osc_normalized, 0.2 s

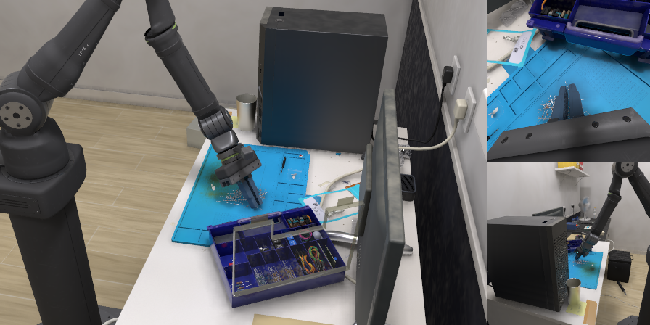R 564 61 769, 52 -30 -80, -50 -87 0, 6. Camera 734 -980 1618, -16 81 -57, 98 20 1

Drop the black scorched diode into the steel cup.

[0.000, 0.000, 0.000, 0.000, 0.000, -0.004, 0.99]
